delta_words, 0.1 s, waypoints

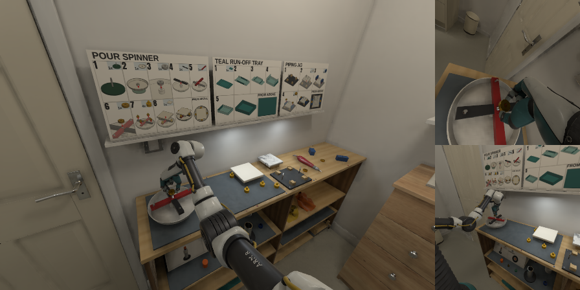R -194 495 543, 0 100 0, -100 0 -6, 14, tips 15 27 124, 15 66 125, 6 45 63, -10 43 56, -22 42 51. Base. Head -38 24. Camera 618, 1 44 90, 100 -2 0

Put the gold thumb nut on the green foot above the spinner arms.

R down 3 close 14t501512497i502489497m500499500r500500500l501498501 B500501500
